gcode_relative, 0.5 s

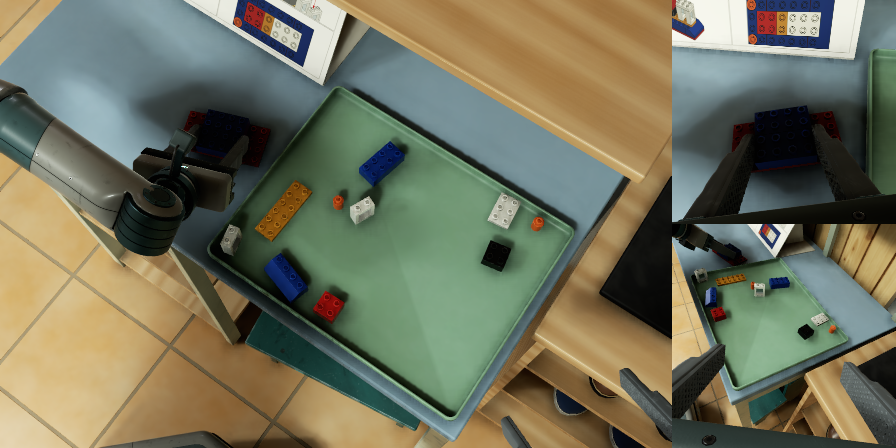R 529 -356 244, 41 64 -65, 84 -54 0, 128. L 618 236 29, 70 28 -66, 36 -93 0, 62. Camera 293 -239 1140, 27 22 -94, 59 -81 -2

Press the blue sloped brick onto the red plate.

T1 G91 G1 X-0.4 Y0.1 Z0.2
T2 G91 G1 X-0.3 Y0.6 Z7.6 A0.0 B0.0 C0.0 S77.3
